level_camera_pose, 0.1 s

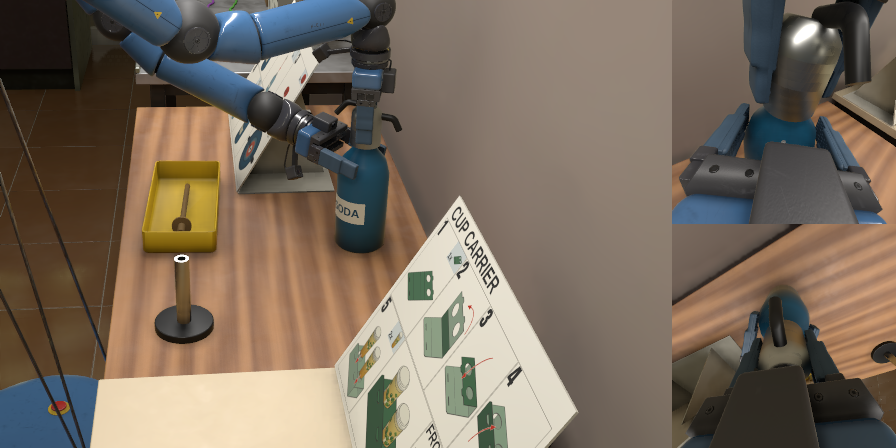R 81 664 1553, 0 100 0, -13 0 -99, 54. L 83 723 1552, 83 17 -53, -54 0 -84, 89. Base. Camera 894, 2 48 88, 100 -4 0
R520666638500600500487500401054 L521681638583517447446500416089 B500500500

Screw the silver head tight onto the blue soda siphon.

R520666638500600500475500403046 L521681638584518449448500414079
